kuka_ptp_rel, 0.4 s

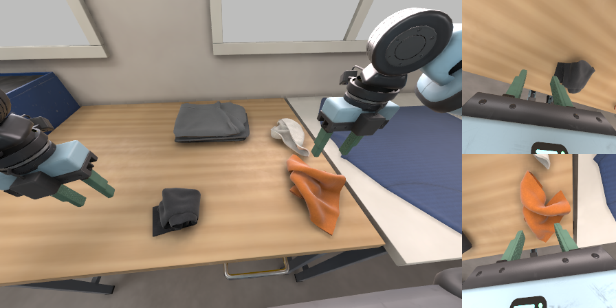R joints 140 57 -89 114 105 -100 59, 460 -269 959, 0 1 -100, 0 -100 -1, 60. L joints 119 63 -68 127 -79 99 -105, 416 262 920, 3 -11 -99, 19 -98 11, 49. Torso joints 310. Base. Head -6 46. Camera 224 -8 1212, 69 -7 -72, -10 -99 0

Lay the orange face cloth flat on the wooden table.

L: PTP_REL {A1 2.64, A2 -3.75, A3 -0.64, A4 -2.33, A5 0.37, A6 6.47, A7 0.69}
